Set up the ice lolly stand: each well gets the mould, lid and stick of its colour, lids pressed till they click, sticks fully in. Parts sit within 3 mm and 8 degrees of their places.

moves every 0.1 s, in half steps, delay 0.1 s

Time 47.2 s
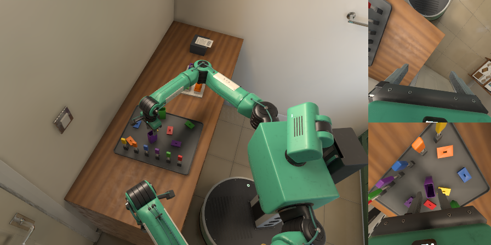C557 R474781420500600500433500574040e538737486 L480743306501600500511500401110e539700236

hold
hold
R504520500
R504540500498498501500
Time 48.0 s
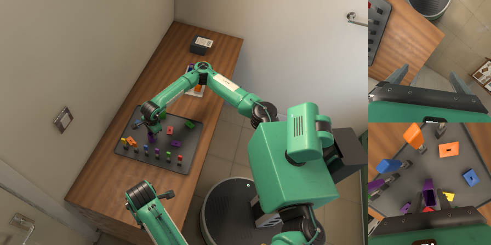C557 R475791421500600499432500574040e540740487 L480743306501600500511500401110e539700236

hold
R502498499500500500460
hold
hold
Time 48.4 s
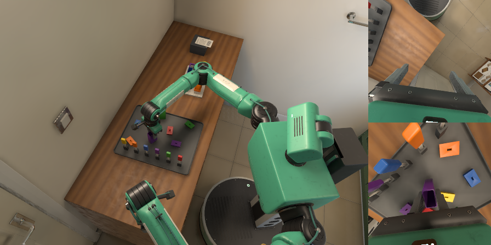C557 R475792420500600499432500574027e540741487 L480743306501600500511500401110e539700236

hold
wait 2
R502474499
R502446499
R502416499
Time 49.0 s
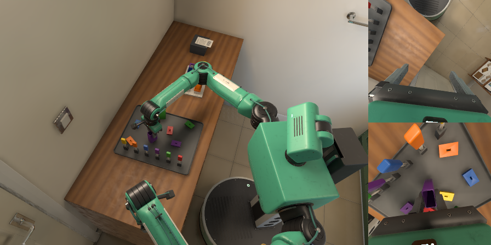C557 R475788421499600499432500574027e540740487 L479743306501600500511500401110e539700236

R503400501
R508402512
R514414529500498500500e510466511
R525440559502492499500e532474528
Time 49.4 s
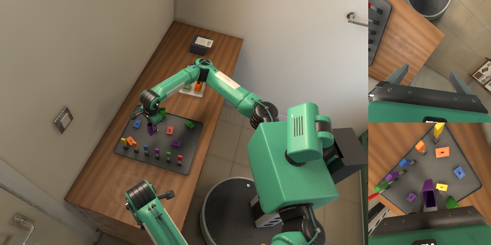C557 R476769422499600499432500574027e539734487 L480743306501600500511500401110e539700236

R535468583502488499500e553486543
R542486597500488500500
R544492601500488500500
R544494601500488500500
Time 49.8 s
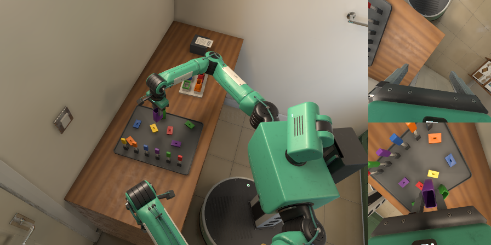C557 R483763440499600499427500568027e551730496 L480743307501600500511500401110e539700236

R543494599500486500500
R544492601500486500500
R544494601502488499500
R545494603502488499500
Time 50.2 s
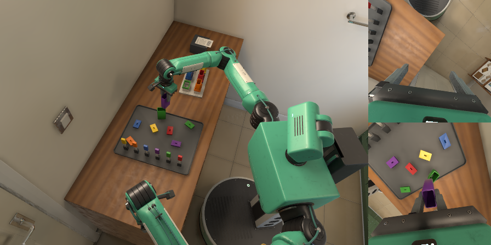C557 R492762462499600499420500560027e569730506 L480743306501600500511500401110e539700236

R542494602500488500500
R542492602500488500500
R543494599500488500500
R544494601502488499500
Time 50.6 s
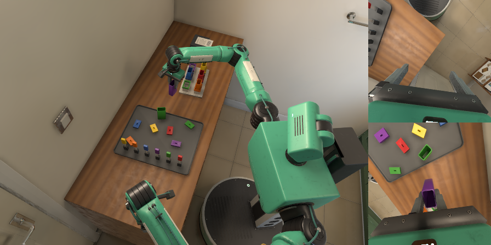C557 R502761484499600499415500553027e586728511 L480743307501600500511500401110e539700236

R544494601502486499500
R544492601500486500500e553498507
R545492603500488500500e547500503
R544492601503488501500e544502503
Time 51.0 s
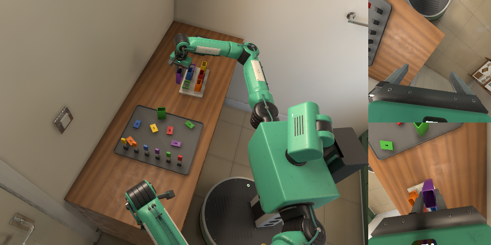C557 R511760506500600499410500544027e600727512 L480743306501600500511500401110e539700236

R544494601503488501500
R543494604500488500500
R542494602500488500500
R544492601502486499500
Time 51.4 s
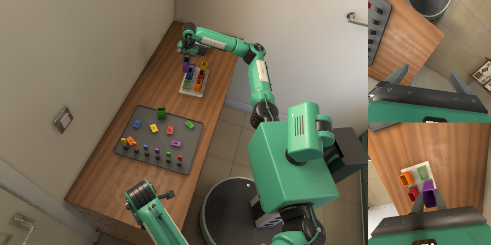C557 R520760529500600499407500536027e609726512 L480743306501600500511500401110e539700236

R543494599503486501500
R538502588503488501500
R533516575502490499500e498506501
R523542551502494499500
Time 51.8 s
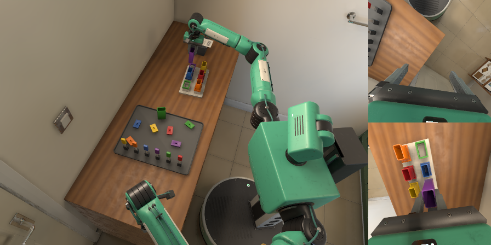C557 R529760549499600499404500527027e612725512 L480743307501600500511500401110e539700236

R514562529
R508560512
R505544502
R504524498
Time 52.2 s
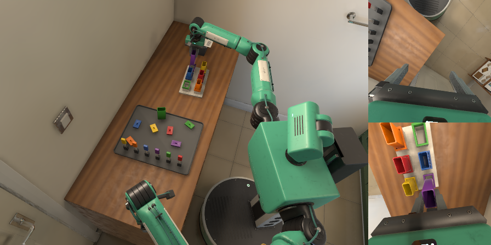C557 R532772555500600500403500525027e614726512 L480743307501600500511500401110e539700236

R501508497
R501500497
hold
hold
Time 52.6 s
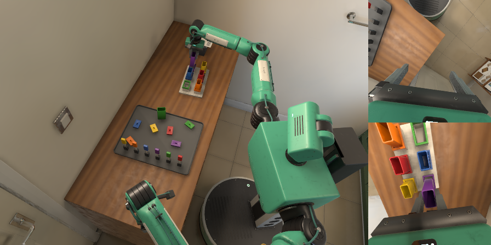C557 R532775555500600500403500525027e614726512 L480743306501600500511500401110e539700236

hold
R501510497500498500500
R501524497
R501528497
R503524496
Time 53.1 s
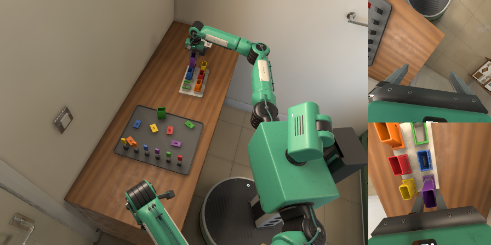C557 R531778555500600500403500524027e614725512 L480743306501600500511500401110e539700236

R503530496
R504536498
R502532499
R502524499e494506501
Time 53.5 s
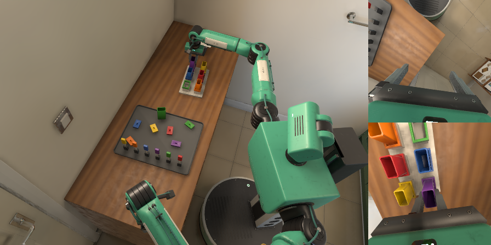C557 R532785554500600500403500524027e614725512 L480743306501600500511500401110e539700236

R501516497e496506500
R501508497e494504501
Re496500500
R504500498
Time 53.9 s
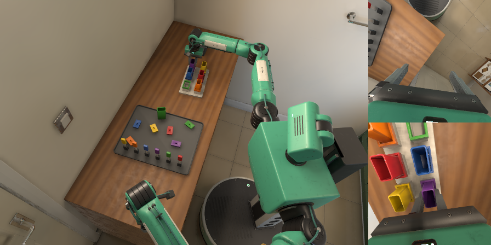C557 R531789554500600500403500524027e614726512 L480743307501600500511500401110e539700236

hold
hold
R502500499500500500513
hold
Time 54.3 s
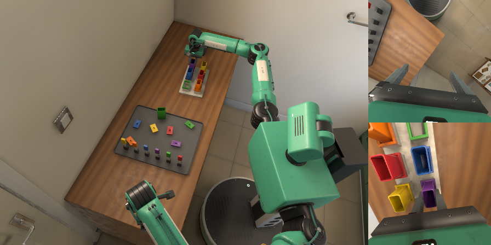C557 R531789554500600500403500524031e614726512 L480743306501600500511500401110e539700236

hold
hold
R503484496
R504460498
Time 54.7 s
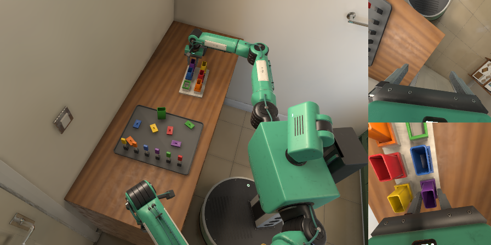C557 R531789554500600500403500524040e614726512 L480743307501600500511500401110e539700236

R500438491500502500500
R494424479500504500500
R482432455500514500500
R468458429500526500500e487508502
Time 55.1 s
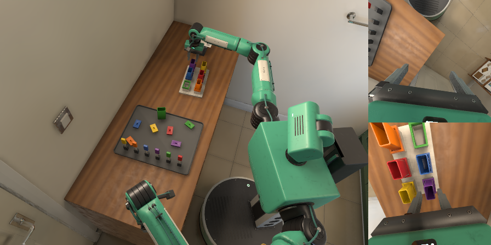C557 R530776552499600500404500527040e615725512 L480743306501600500511500401110e539700236

R458484409500536500500
R454494400500538500500
R455498397500538500500
R455498397500538500500
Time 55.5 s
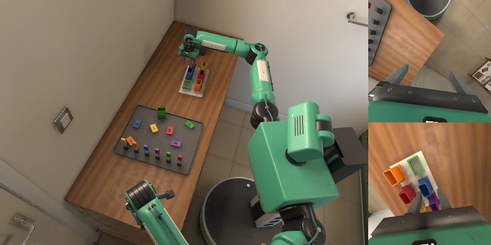C557 R521773533500600500414500550040e612726512 L479743306501600500511500401110e539700236

R457498396498538501500
R456498395498538501500
R454498396500540500500
R453500394500540500500
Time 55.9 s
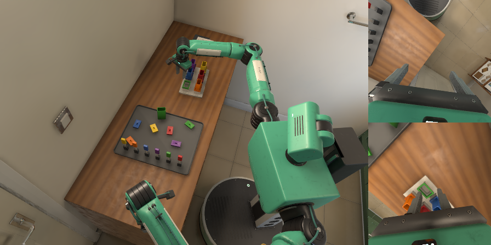C557 R510773511499600500431499572040e605726512 L480743307501600500511500401110e539700236

R454500396500538500500
R454498396498538501500
R454498396498538501500
R454498396500540500500
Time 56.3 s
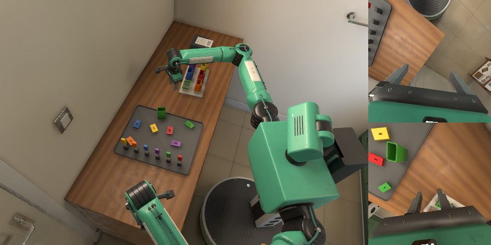C557 R500773489500600500455500589040e591728511 L480743306501600500511500401110e539700236

R456498399500538500500e419508481
R456498399500536500500e417504477
R461504410500534500503
R471512429500528500500
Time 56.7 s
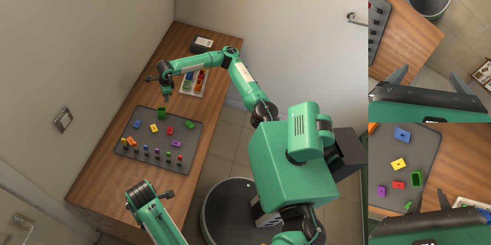C557 R489774467500600500481500598040e575730508 L480743307501600500511500401110e539699236

R483524453500518500500
R493534477
R500532491
R503518496
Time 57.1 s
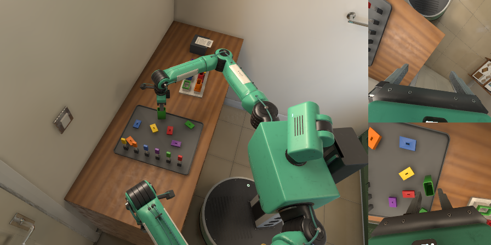C557 R485780459500600500492500600043e566732504 L480743307501600500511500401110e539700236

hold
R501498497
hold
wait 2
R501516497499500503500
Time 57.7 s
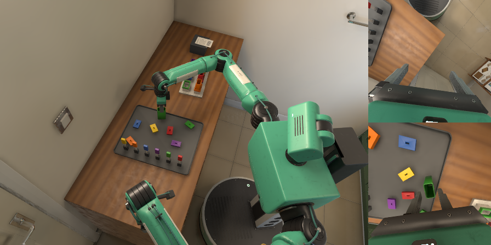C557 R485782459500600500491500600043e566733504 L480743306501600500511500401110e539700235

R500536496
R503544496
R502538499
R502522499
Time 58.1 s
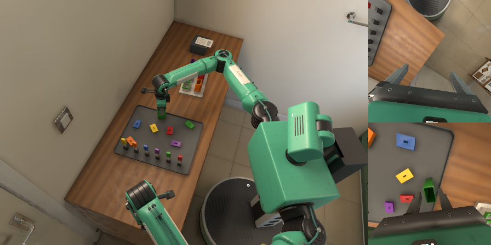C557 R485788459499600500491500600043e566734504 L480743306501600500511500401110e539700236

hold
hold
R503496496498500501460
R502498499498500501460
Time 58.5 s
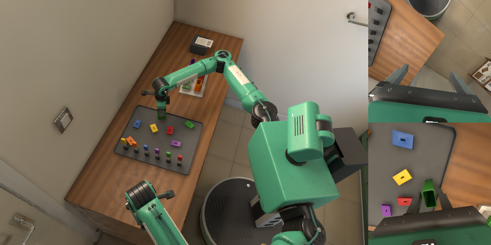C557 R485791459499600500491500600043e566735504 L480743306501600500511500401110e539700235

R502498499500500500469
hold
hold
hold
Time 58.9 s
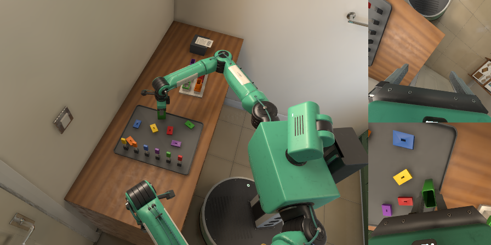C557 R485791459499600499491501600027e567735504 L480743306501600500511500401110e539700236

R502474499
R502446499
R506422504
R510416511
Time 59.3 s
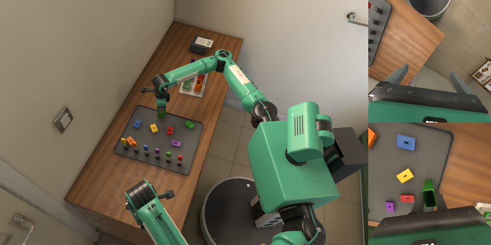C557 R485784459499600499491501600027e567734504 L479743307501600500511500401110e539700236

R518432522500488500500
R524456535500476500500
R532474546500466500500
R536484554500462500500
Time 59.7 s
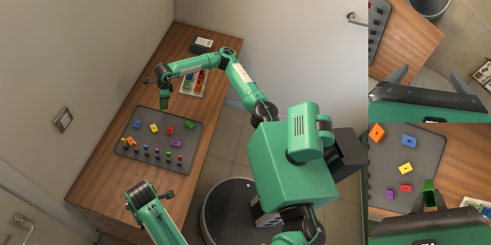C557 R489772465499600499480501598027e570731506 L480743306501600500511500401110e539700235

R538490557502462499500
R541492560502462499500
R541492560500462500500
R541492560500462500500
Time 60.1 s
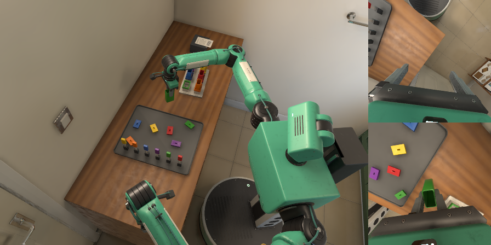C557 R497770478499600499453500588027e582729510 L480743307501600500511500401110e539700235

R541492560500462500500
R541492560500462500500
R540492561502460499500e547500508
R540490562502460499500e543502505
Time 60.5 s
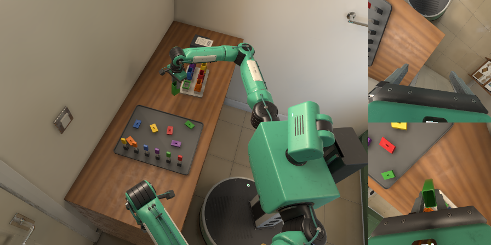C557 R506769491500600499430500571027e594727512 L480743306501600500511500401110e539700235

R540490561500462500500e543500505
R541492560500462500500e539498503
R542492562500462500500
R541494560502462499500
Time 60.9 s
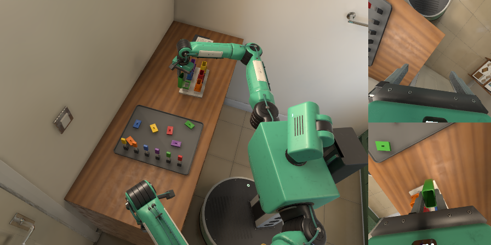C557 R514768504500600499412500548027e605727512 L480743307501600500511500401110e539700236

R536502554502464499500
R531512543500468500500
R521526528500482500500
R510532511
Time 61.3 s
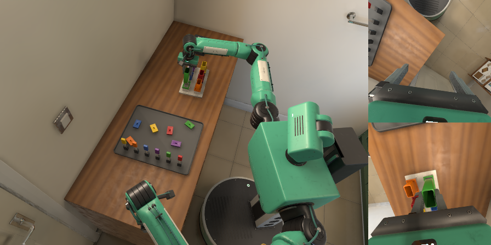C557 R521770515500600499403500525027e613726512 L480743306501600500511500401110e539700236

R503524501
R502510499
hold
hold
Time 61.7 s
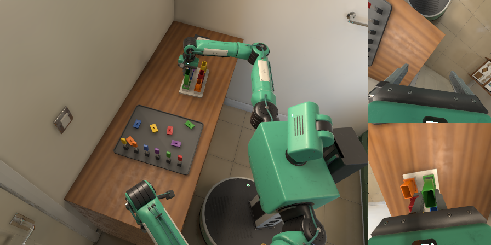C557 R522774516500600500403501525027e614726512 L479743306501600500511500401110e539700236

hold
R501512497
R501526497500498500500
R504528498
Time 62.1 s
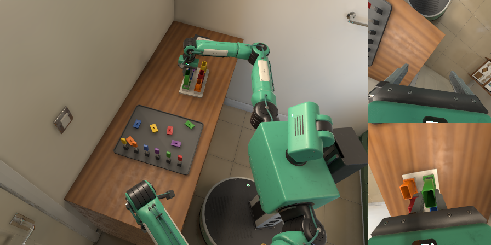C557 R522776516500600500403500525027e614726512 L480743306501600500511500401110e539700236

R504524498
R504528498e498506501
R502536499
R501534497
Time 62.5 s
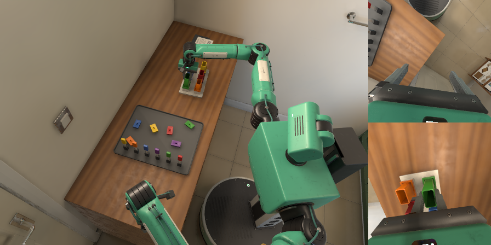C557 R522783516500600500403501524027e614726512 L480743306501600500511500401110e539700236

R501526497
R504516498
R504508498
hold
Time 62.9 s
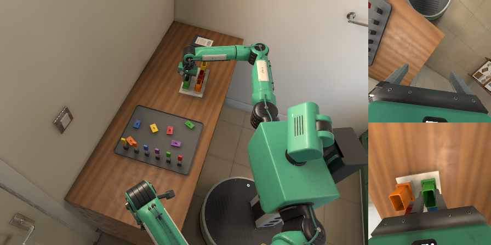C557 R522789516500600500403500524027e614726512 L480743306501600500511500401110e539700236

R502502499
R502502499500500500500
hold
R502502499500500500513
hold
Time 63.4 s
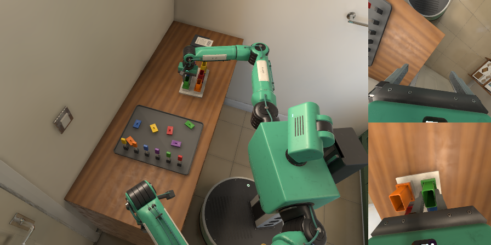C557 R522789516500600500403500524029e614726512 L480743306501600500511500401110e539700236

hold
hold
R503492496
R504474498
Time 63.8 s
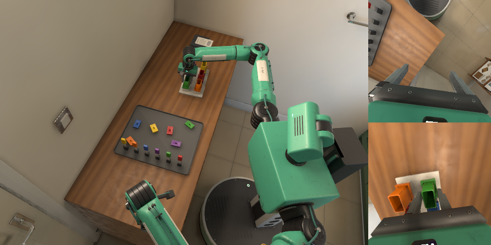C557 R522789516500600499403501524040e614726512 L480743306501600500511500401110e539700236

R501452497
R497436486
R494434470
R488456445500498500500
